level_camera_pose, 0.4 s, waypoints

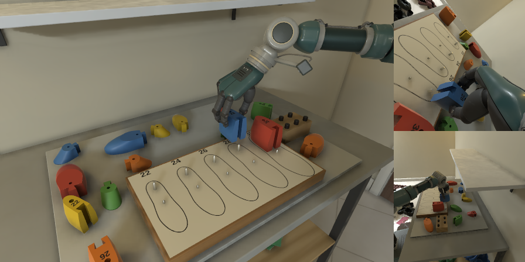R 86 307 539, -10 98 15, -86 -1 -51, 34, tips 15 20 124, 23 70 125, 6 68 125, -10 42 56, -22 42 51. Base. Camera 1226, -1 54 84, 100 1 0
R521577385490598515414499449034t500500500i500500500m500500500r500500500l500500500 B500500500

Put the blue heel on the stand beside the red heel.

R527577373491598515414500448019t503529492i498487496m499487495l501499501
